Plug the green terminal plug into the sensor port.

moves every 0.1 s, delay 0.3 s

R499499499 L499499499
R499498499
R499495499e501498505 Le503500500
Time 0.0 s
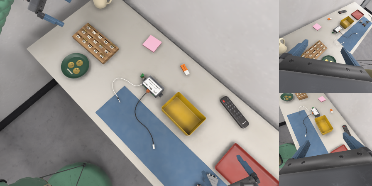C572 R566684250486568572588476540110e567737124 L427680396578562488487497401110e303732362

R499491499e501495505 Le501498499
R498488499e501491505 Le499496498
R498486499e501489505 L499501499e498495497
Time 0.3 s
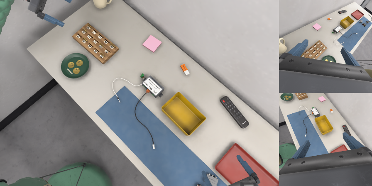C572 R566683250486568572588476540110e567736124 L427680396577562488487497401110e303732361

R499483499e501486505 Le498494497
R499480500e501484505 Le497492496
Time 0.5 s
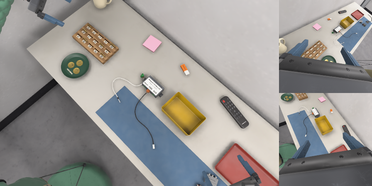C572 R566681250486568572588476540110e567734124 L427680396578562488487497401110e302731361

R499479499e501483505 Le497491496
R499478499e501482505 Le496490496
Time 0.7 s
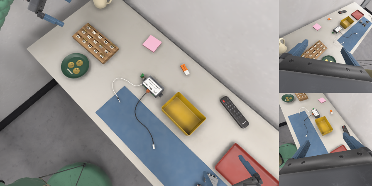C572 R566678250486568572588476540110e567730124 L427680396578562488487497401110e300729360

R499479499e501482505 Le497491496
R499479499e501482505 Le497490496
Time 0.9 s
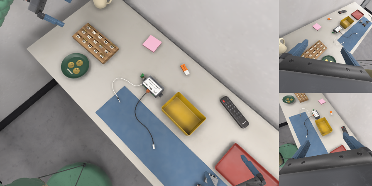C572 R566674251486568572588476540110e567726124 L427680396578562488487497401110e298727359

R499480499e501483505 Le498490496
R499482499e501485505 L498498500e499492497
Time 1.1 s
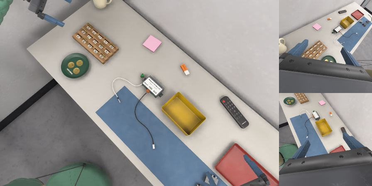C572 R566670250486568572588476540110e567722124 L427680396578562488487497401110e297724358

R499484499e501488505 Le500493498
R499487499e501490506 L499498499e501495499
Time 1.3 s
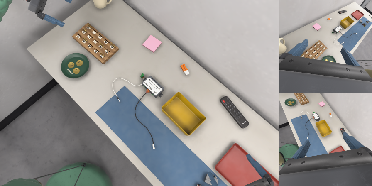C572 R566665250486568572588476540110e567717124 L427680396578562488487497401110e295722356

R499490499e501493506 Le503496499
R499494499e501497506
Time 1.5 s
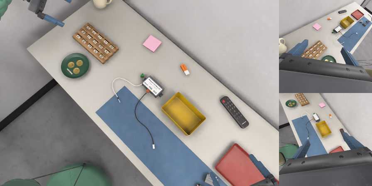C572 R566662250486568572588476540110e567714124 L427680396578562488487497401110e294720356

hold
hold
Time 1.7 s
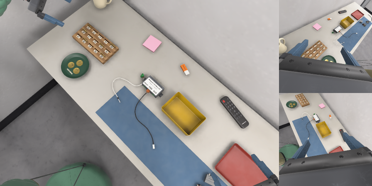C572 R566660250486568572588476540110e567712124 L427680396578562488487497401110e293719355

hold
hold
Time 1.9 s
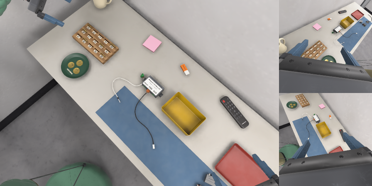C572 R566659250486568572588476540110e567712124 L427680396578562488487497401110e293718355

R495503505499500500460
R491509513497501499460
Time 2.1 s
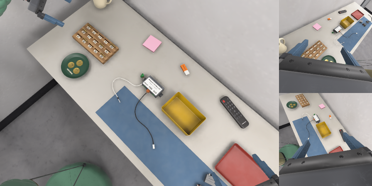C572 R566659250486568572588476540110e567712124 L427680396578562488487497401110e293718355

R485517524494502499460
R481524533492503499500
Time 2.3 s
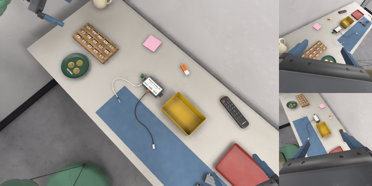C572 R565660251486568572588476540110e567712125 L427680396578562488487497401110e293718355

R478527538492503499500
R477528538491502499500
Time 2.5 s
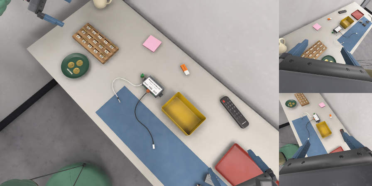C572 R563663256487572569589477540110e568712129 L427680396577562488487497401110e293718355

R477528538491502499460
R477528538491503499464
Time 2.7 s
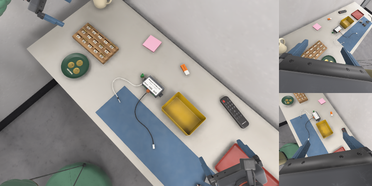C572 R558670265489576564590479539093e570713138 L427680396577562488487497401110e293718355

R477528538491503499500e500512553
R477528538491503499500e498512554
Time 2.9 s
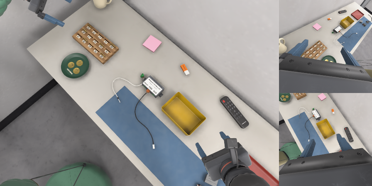C572 R553677274491581558590482540053e571715147 L427680396577562488487497401110e293718355

R477529539491503499500e499501547
R478528538491503499500e501492538
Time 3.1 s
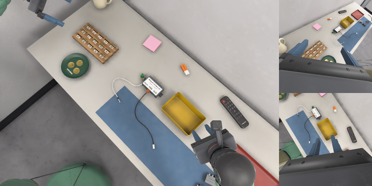C572 R548683282493585553591484539035e571716158 L427680396577562488487497401110e293718355

R478528537491502499500e498494543
R478528537491502499500e498491541
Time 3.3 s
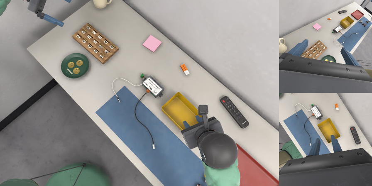C572 R543690291494588547592486538035e571717168 L427680396577562488487497401110e293718355

R479528537492503499500e495492543
R479528537492503499500e494490544
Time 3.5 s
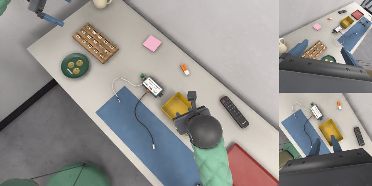C572 R538696300496591540592488537035e571715177 L427680396578562488487497401110e293718355

R478528537491503500500e493490544
R478527537491503499500e490492546
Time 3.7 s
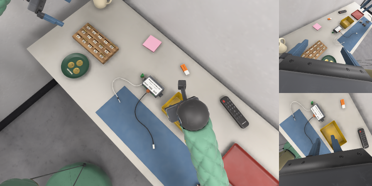C572 R534703309497594534593490536035e570712185 L427680396578562488487497401110e293718355

R477528539491502499500e488487549
R478527537492502499500e486490547
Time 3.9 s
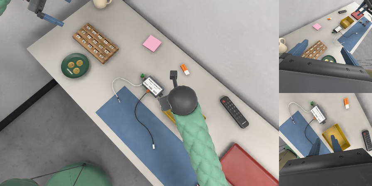C572 R529709317498596527594492534035e569710194 L427680396578562488487497401110e293718355

R479526537492503499500e484489547
R478528538491503499500e481487549
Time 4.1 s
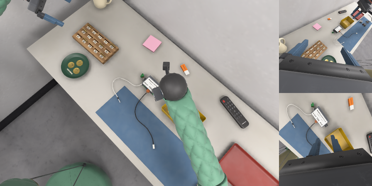C572 R524716326499598520594494533035e566707205 L427680396578562488487497401110e293718355

R478527537491503499500e476494551
R478527537492503499500e472500552
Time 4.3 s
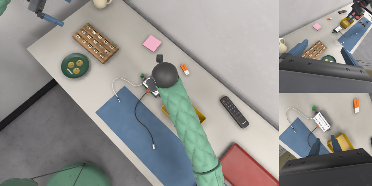C572 R519723334501599513595495532035e563704214 L427680396578562488487497401110e293718355

R478527538492502499500e471491551
R479526537492502499500e468490551
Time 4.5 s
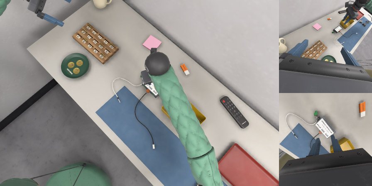C572 R514729343502600506595497530035e559702225 L427680396578562488487497401110e293718355

R482523531493502500500e468498545
R485520524495502500500e471506536
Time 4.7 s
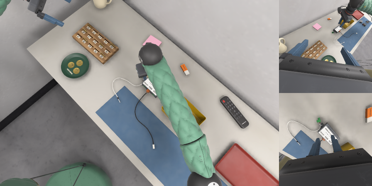C572 R509736352502600499596498528035e553700235 L427680396578562488487497401110e293718355

R492513513497501500500
R496507504
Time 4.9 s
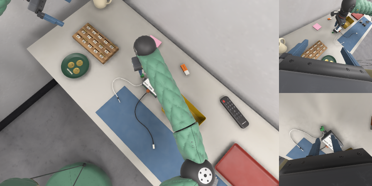C572 R505741359503600493596500527035e547699244 L427680396578562488487497401110e293718355

R500503499
hold
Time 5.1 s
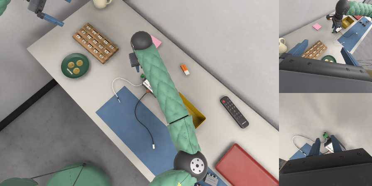C572 R503745363502599489597500526035e543700248 L427680396578562488487497401110e293718355

R500499499 L500498499
hold
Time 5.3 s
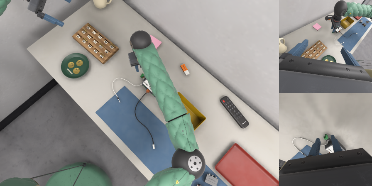C572 R503746363502599490597500526035e543700249 L427680396578562488487497401110e293718355

hold
R500498499
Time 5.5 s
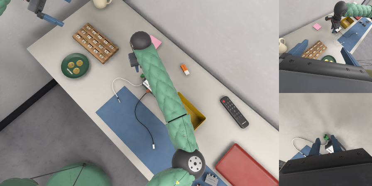C572 R503746363502599490597500526035e543700249 L427680396578562488487497401110e293718355

hold
hold
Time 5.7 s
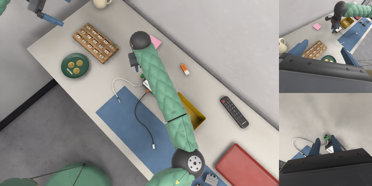C572 R502746363502599490597500526035e543700249 L427680396578562488487497401110e293718355

hold
hold
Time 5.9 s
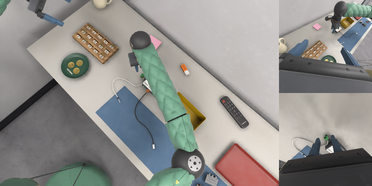C572 R503746363502599490597500526035e543700249 L427680396578562488487497401110e293718355

R500498498
R500497497
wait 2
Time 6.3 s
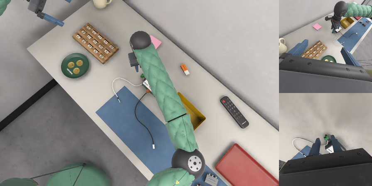C572 R503746363502599490597500526035e543700249 L427680396578562488487497401110e293718355

hold
Re495497507
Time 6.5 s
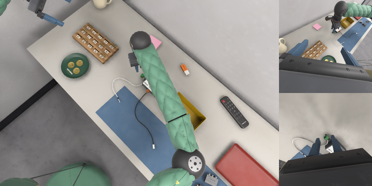C572 R503746363502599490597500526035e543700248 L427680396578562488487497401110e293718355

Re498483506
Re499473506
Re498469507
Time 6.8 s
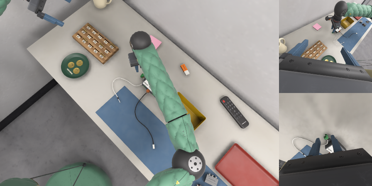C572 R503746363502599490597500526035e543699249 L427680396578562488487497401110e293718355

Re497471506
Re495471508
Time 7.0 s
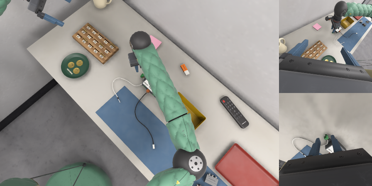C572 R503746363503599490597500526035e544693249 L427680396578562488487497401110e293718355

Re493471508 Le505502502
Re492472509
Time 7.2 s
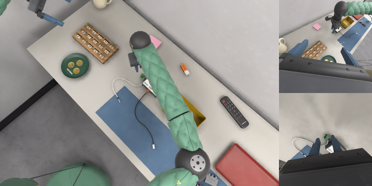C572 R502746363503599490597500526035e544685249 L427680396578562488487497401110e293718355

Re490471510
Re489472510
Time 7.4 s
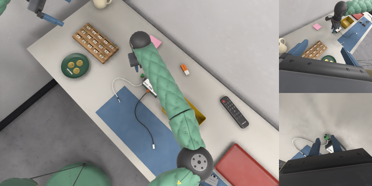C572 R502746363503599490597500526035e544678249 L427680396578562488487497401110e292717355

hold
Re493499508
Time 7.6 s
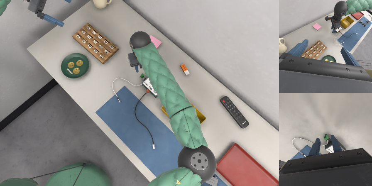C572 R503746363503599490597500526035e543670250 L427680396578562488487497401110e293718355

hold
hold
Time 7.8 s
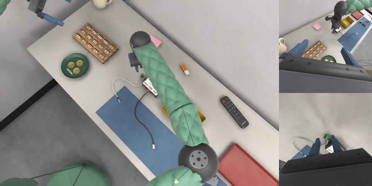C572 R503746363503599490597500526035e542666250 L427680396578562488487497401110e293718355

hold
R500498498500500500488
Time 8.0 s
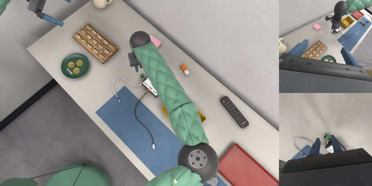C572 R503746363503599490597500526035e542665250 L427680396578562488487497401110e293718355

R500501498
R501506498
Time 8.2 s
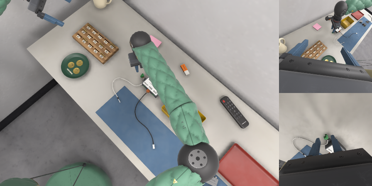C572 R503746363502599490597500526035e542665250 L427680396578562488487497401110e293718355

R501512498
R501516497
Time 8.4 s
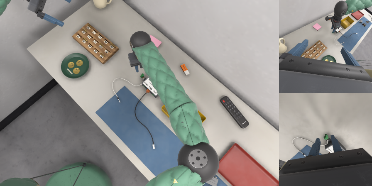C572 R503746363503599490597500526034e542665250 L427680396578562488487497401110e293718355

R501517497
R501514497
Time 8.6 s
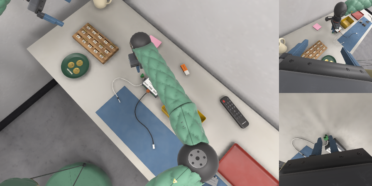C572 R503749363503599490597500526023e542667250 L427680396578562488487497401110e293718355

R501510497
R501507498
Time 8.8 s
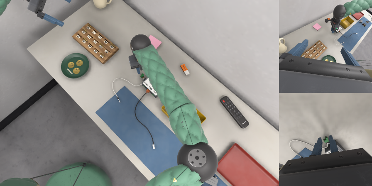C572 R503753362502599490597500526023e543669250 L427680396578562488487497401110e293718355

R500504498501500500500
hold
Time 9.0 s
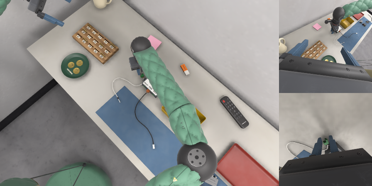C572 R503755362503599490597500526023e543670250 L427680396578562488487497401110e293718355

hold
hold
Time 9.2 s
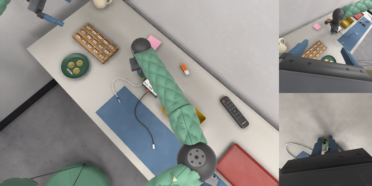C572 R503757362503599490597500526023e543671250 L427680396578562488487497401110e293718355

R500498499500500500476
hold
